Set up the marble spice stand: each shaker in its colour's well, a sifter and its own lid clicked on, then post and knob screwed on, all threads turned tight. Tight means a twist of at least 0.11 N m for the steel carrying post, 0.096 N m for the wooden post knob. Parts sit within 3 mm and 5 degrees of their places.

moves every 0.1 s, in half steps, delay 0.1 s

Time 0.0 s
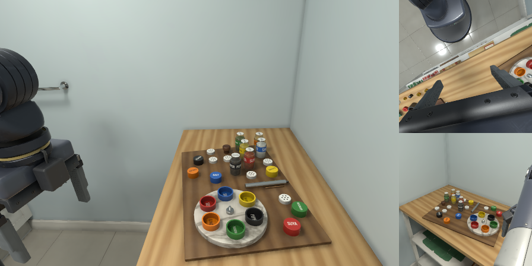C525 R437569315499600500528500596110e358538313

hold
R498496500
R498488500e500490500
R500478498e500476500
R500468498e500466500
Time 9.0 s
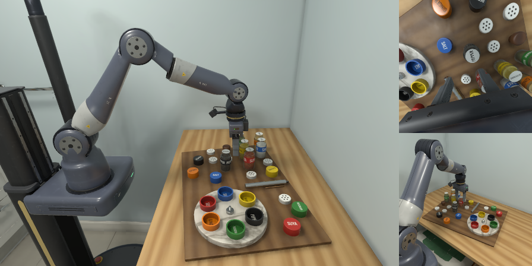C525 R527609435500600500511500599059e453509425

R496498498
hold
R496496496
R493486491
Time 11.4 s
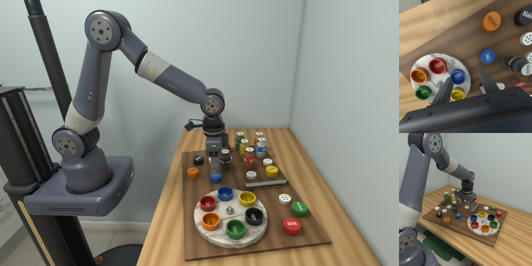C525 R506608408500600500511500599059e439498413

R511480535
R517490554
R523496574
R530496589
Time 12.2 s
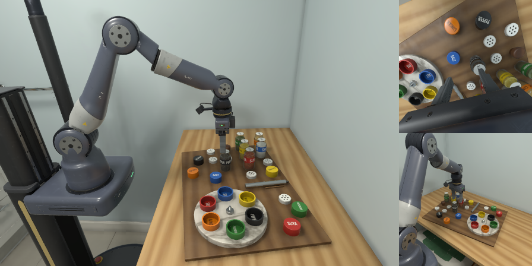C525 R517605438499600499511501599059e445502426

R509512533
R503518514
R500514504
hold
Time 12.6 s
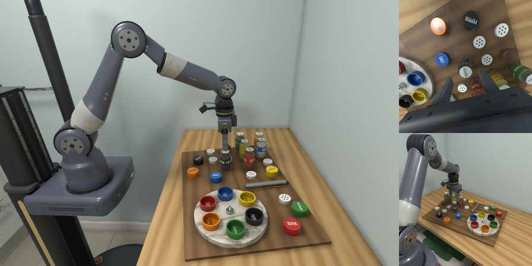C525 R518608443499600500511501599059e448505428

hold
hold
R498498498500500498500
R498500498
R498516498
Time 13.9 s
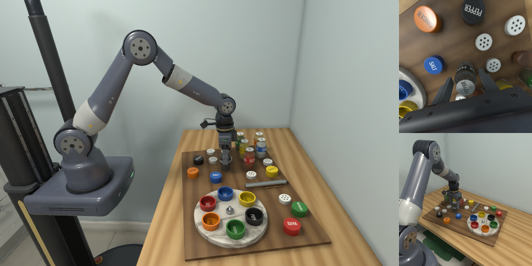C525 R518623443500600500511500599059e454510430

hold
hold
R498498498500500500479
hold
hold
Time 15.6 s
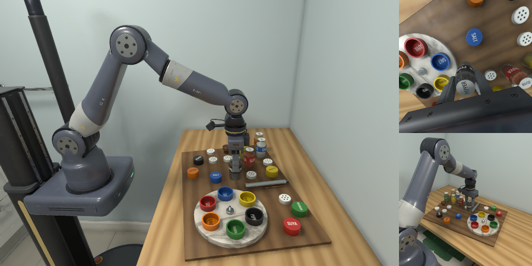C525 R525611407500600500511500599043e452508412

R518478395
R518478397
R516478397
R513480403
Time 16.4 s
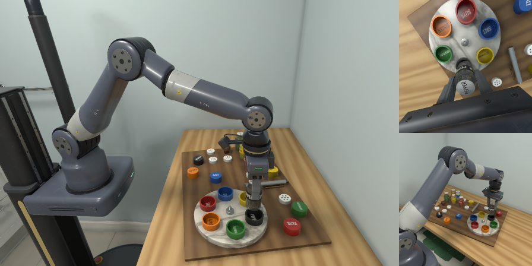C525 R531609371500600500511500599043e457515396

R498518496
hold
hold
hold
hold
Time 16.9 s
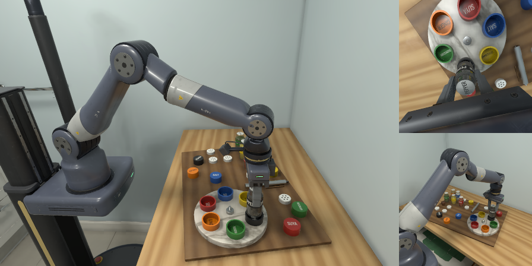C525 R531611371500600500511500599043e458516395

hold
R500502502
R502506502
R500508502
R498508500
R498508500
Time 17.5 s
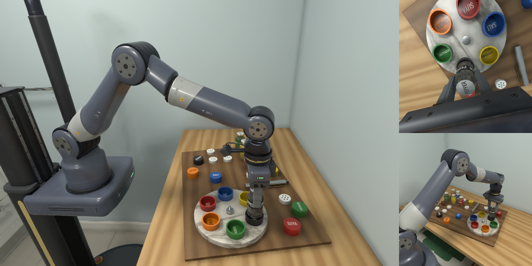C525 R532613371500600500511500599043e459517395

R498508500
R498510500
R498510500
R498510500
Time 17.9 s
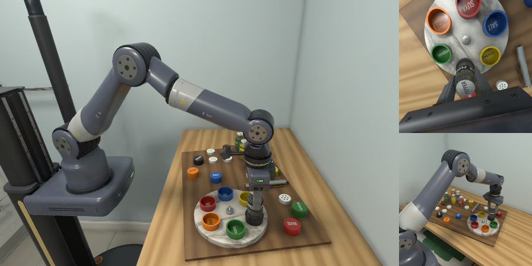C525 R532616371500600500511500599043e459518395

R498508500
R498508500
R498508500
R498508500
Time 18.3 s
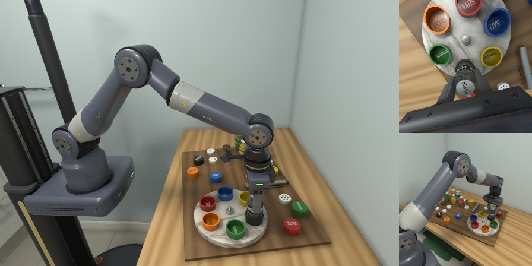C525 R532618371500600500511500599043e460519395

R498506500
R498498500
hold
hold
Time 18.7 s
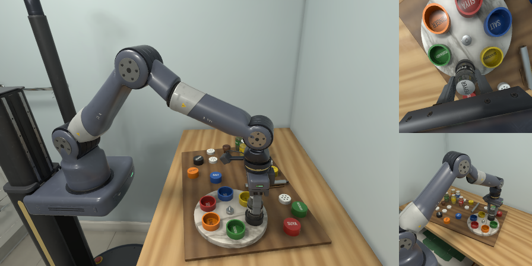C525 R532618371500600500511500599043e460519395

hold
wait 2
R498498500500500500516
hold
hold
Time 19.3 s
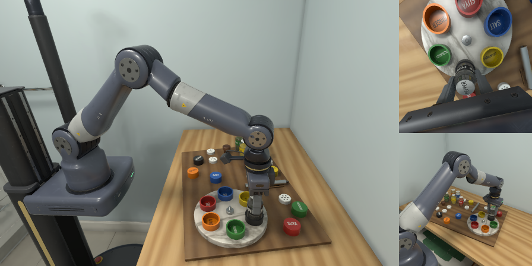C525 R532618371500600500511500599053e460519395

hold
hold
R498486500
R498468500500498500500
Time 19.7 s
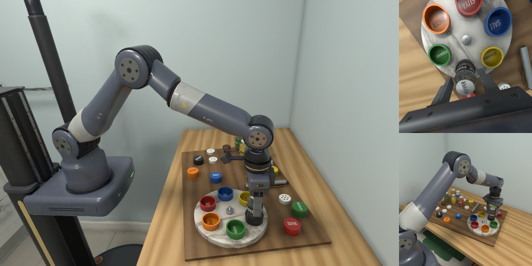C525 R532618371500600500511500599059e460519395

R498442502
R497422506500496500500
R500424520
R502444540500496500500
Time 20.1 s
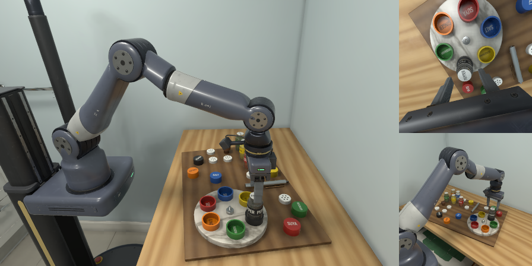C525 R532603373500600500508500600059e456514397

R508470567500496500500
R512492589500496500500
R512502604500496500500
R512506606500496500500
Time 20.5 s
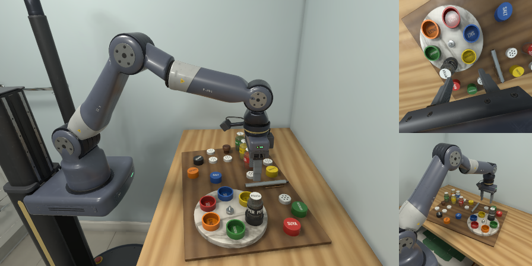C525 R535600391500600500505500600059e456512405

R514508608500496500500
R514508608502496500500
R514508608502494500500
R514506608
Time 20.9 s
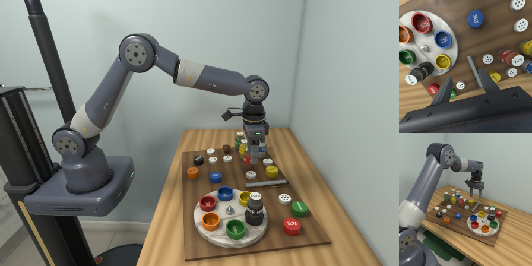C525 R538602414500600500502500600059e458513416

R514508606500496498500
R514506604500496498500
R511506593502496500500
R508508581502496500500
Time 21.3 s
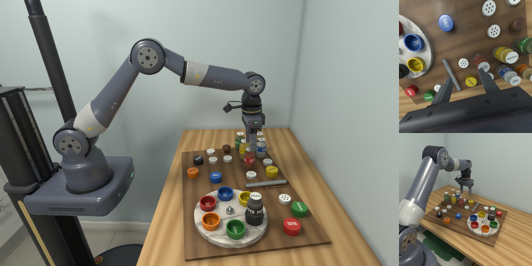C525 R542604437500600500499500600059e462518426

R507512555
R502522526500498500500
R499520506
R498508500
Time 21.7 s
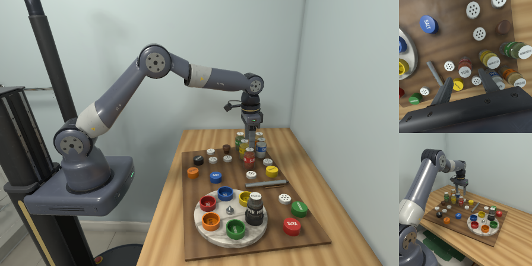C525 R543608445500600499497501600059e464521430

hold
R498498498
hold
hold
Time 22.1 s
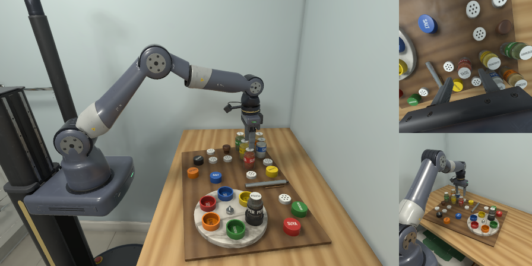C525 R543608445500600500497500600059e464521430

hold
R496496496
hold
hold
hold
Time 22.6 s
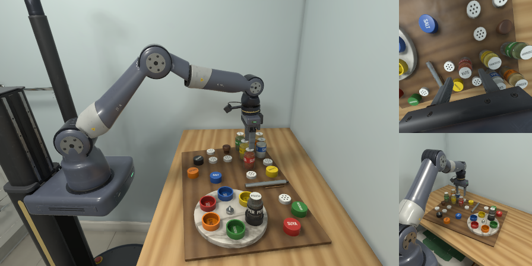C525 R543608444500600500497500600059e464521430

R498516498
R500536496
R498554496
R498558498
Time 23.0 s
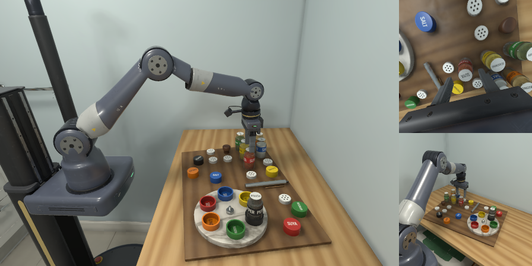C525 R543615444500600500497500600059e466524430

R498548498
R498532498
R498514500
R498504500
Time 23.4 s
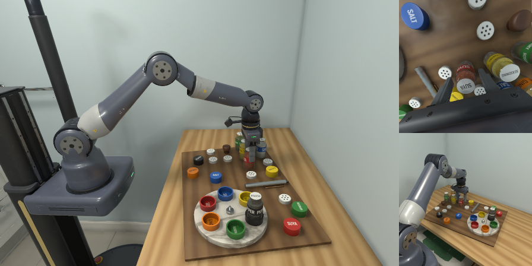C525 R543623444500600500497500600059e468527431

hold
hold
R498498498500500498479
hold
hold
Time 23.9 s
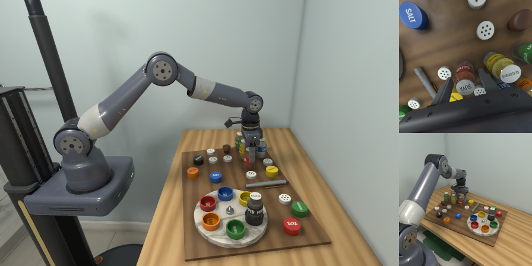C525 R543623444501600500497500600050e468526431

hold
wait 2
R496494498
R494478495
R493460491
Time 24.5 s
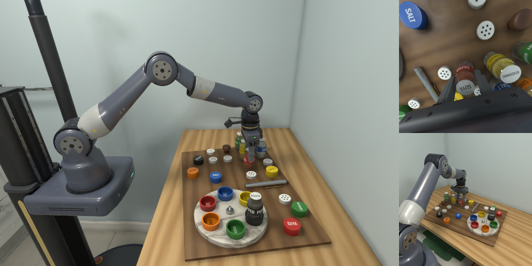C525 R543623444501600500497500600043e467525430

R482448478
R470446461
R453458441
R441478426
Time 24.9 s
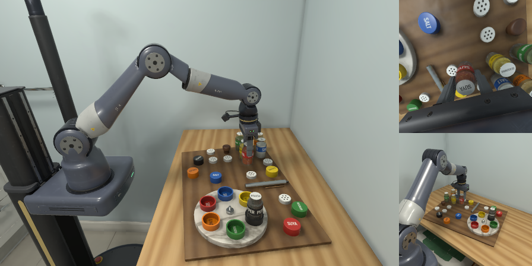C525 R538612438501600500497500600043e460516426

R435488418500500502500
R434490415
R432492415
R432492415
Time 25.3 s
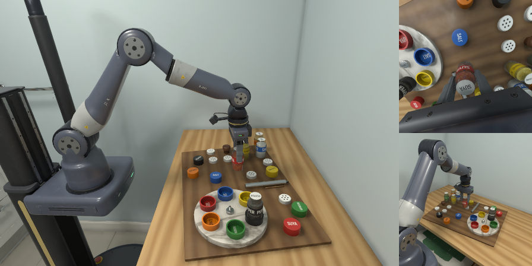C525 R524610420500600500497500600043e450506417

R434492415
R432492415
R432492415
R435492418
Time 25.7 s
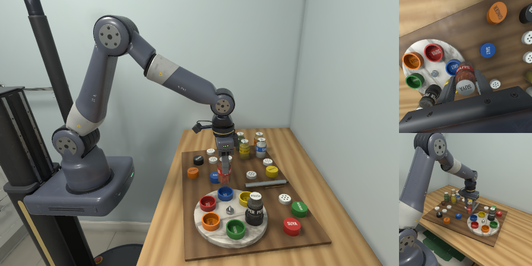C525 R510609402500600500497500600043e440499410

R444494429
R455500444
R471510463
R486518483
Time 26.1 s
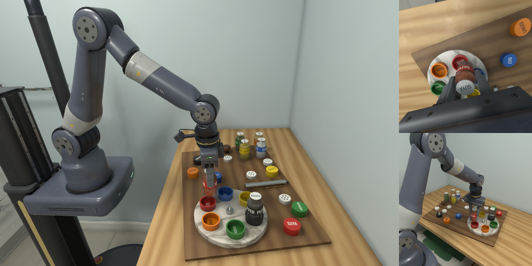C525 R499609388500600500497500600043e435496405

R494516495
hold
R498498500
hold
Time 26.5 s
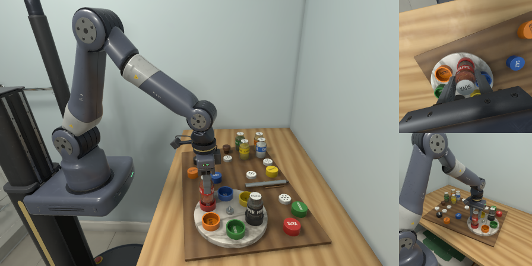C525 R498611387500600500497500600043e436497404

hold
hold
R500498500
R500498502
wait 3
R498500500
R498502498
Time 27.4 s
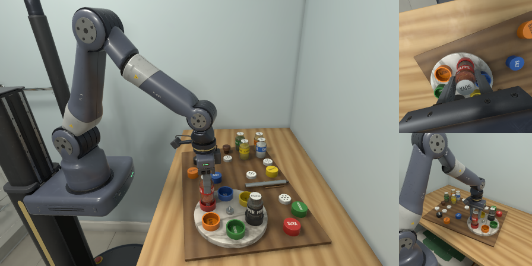C525 R498611387500600500497500600043e436497404

R498506498
R498508500
R498508500
R500510500
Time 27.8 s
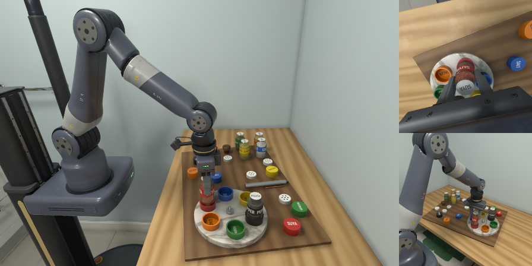C525 R498613387500600500497500600043e437498404

R500510500
R498510500
R498508500
R498510500
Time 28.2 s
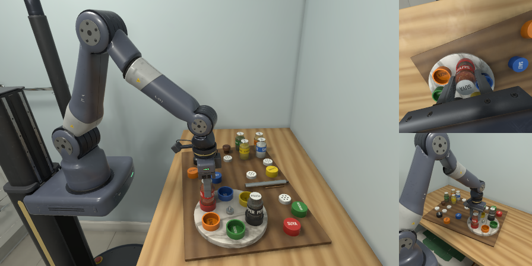C525 R498616387500600500497500600043e439499404

R498510500
R498510500
R498510500
R498508500
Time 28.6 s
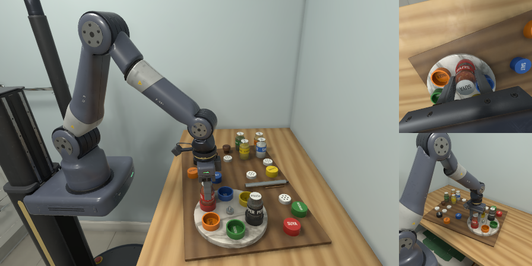C525 R498618387500600500497500600043e440499403

R498498500
hold
hold
hold
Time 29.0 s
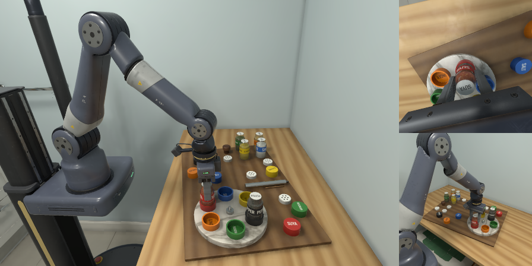C525 R498618387500600500497500600043e440499403

hold
hold
R498498500500500500516
hold
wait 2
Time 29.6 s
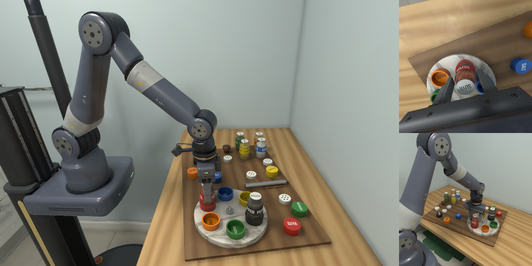C525 R498618387500600500497500600059e440499403

R500496498
R498478498
R498454500
R500430504
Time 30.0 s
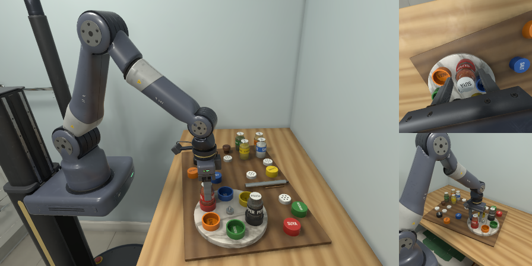C525 R498613387500600500497500600059e437498404

R505420511
R514434527
R526456549
R540482570
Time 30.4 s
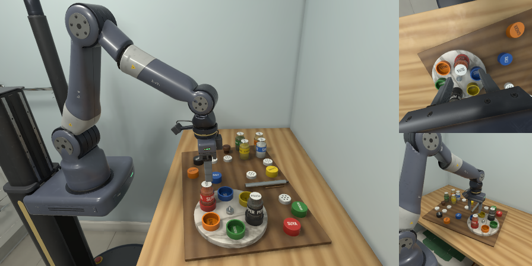C525 R501599393500600500497500600059e432494408

R548498585
R552506593
R552506593
R552506593
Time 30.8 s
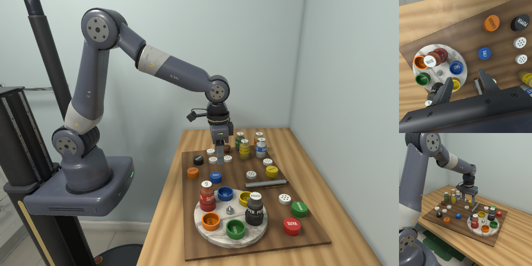C525 R513600412500600499497501600059e439498415

R551506595
R552508593502500498500
R552508593
R552506593
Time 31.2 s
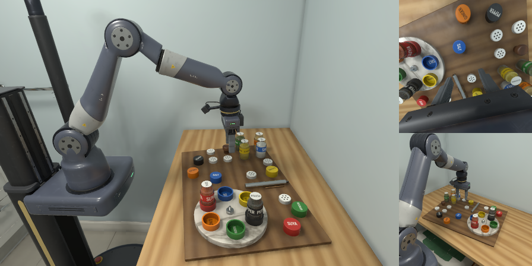C525 R524602433500600500497500600059e449505424

R552504593
R552506591
R550506591
R543506578
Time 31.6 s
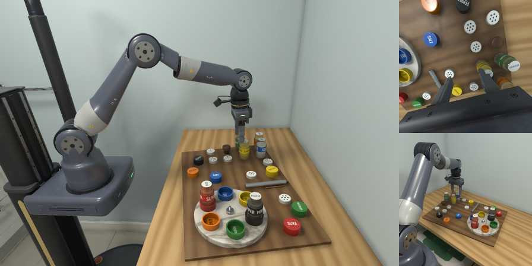C525 R536604454500600500497500600059e459516434

R532508561
R519518536
R507522513
R500514500
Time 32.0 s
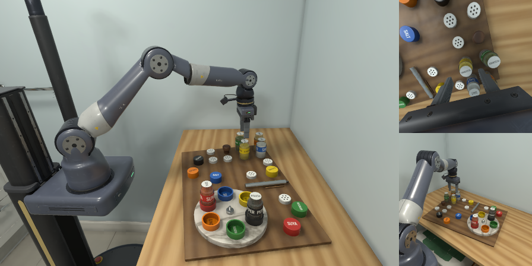C525 R541607463500600500497500600059e463524439

hold
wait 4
R496496496
hold
hold
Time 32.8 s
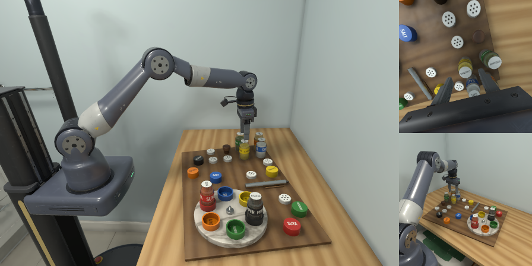C525 R541608463500600500497500600059e463523439

hold
R498516500
R500536500
R498554498
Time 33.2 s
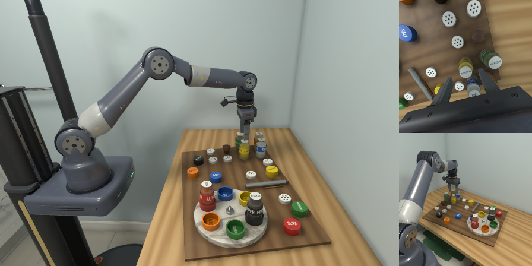C525 R541610463500600500497500600059e464525439

R498558498
R498550498
R498534498
R498514498
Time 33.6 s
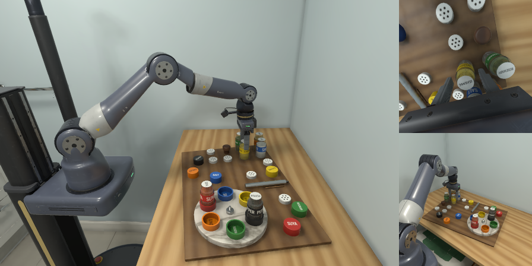C525 R542622463500600500497500600059e467529440

hold
hold
R498498500500500500479
hold
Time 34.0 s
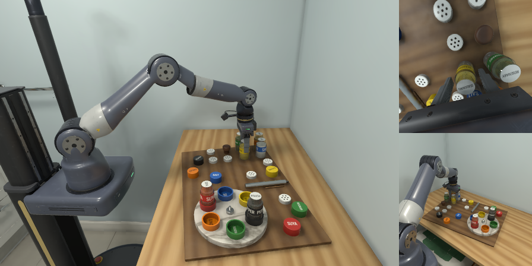C525 R542623463500600500497500600055e467529440

hold
hold
R496498498
hold
R496496496
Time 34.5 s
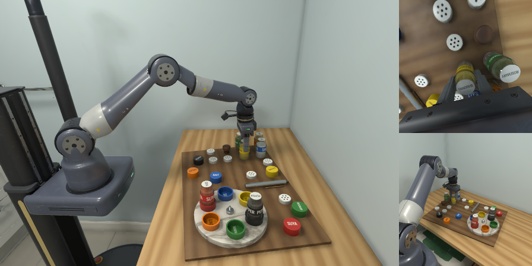C525 R542623463500600500497500600043e467529440

R497482492
R496466484
R492464461
R488474437
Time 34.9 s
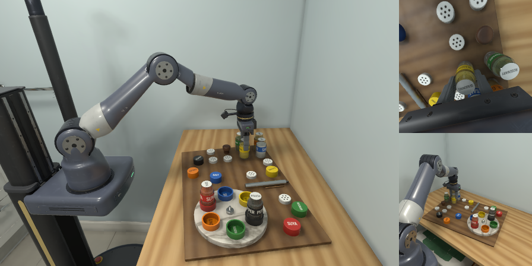C525 R541619460500600500497500600043e465526438

R486478414
R485482402
R482482394
R482482396
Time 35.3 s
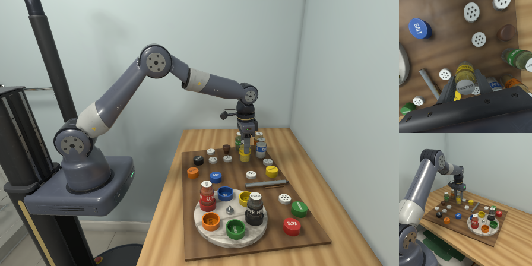C525 R538615442500600500497500600043e462518427

R482480396
R482482396
R482482394
R483482398
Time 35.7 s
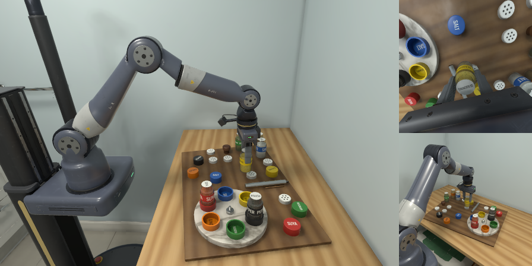C525 R535612419500600500497500600043e458513416

R482482396
R481484400
R484488416
R488494435
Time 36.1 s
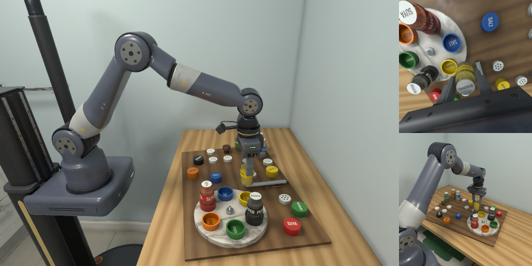C525 R531609397500600501497499600043e456511407

R492506457
R496516480
R497512492
R498504498
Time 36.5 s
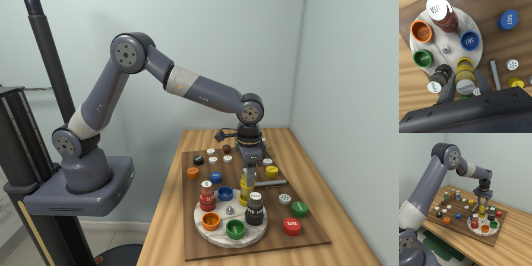C525 R530611389500600500497500600043e456512404

R498498500
hold
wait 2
R498498502
hold
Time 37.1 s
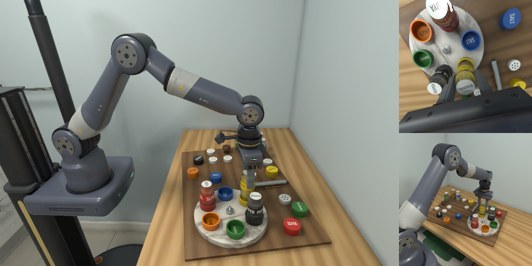C525 R530611389500600500497500600043e456512404

R498498502
hold
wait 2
R498500500
R500504500
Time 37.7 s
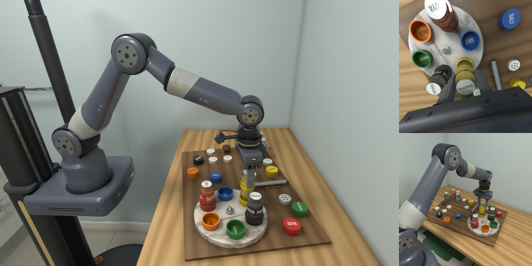C525 R530611390500600500497500600043e456512404

R500506500
R498508500
R498508500
R498510500
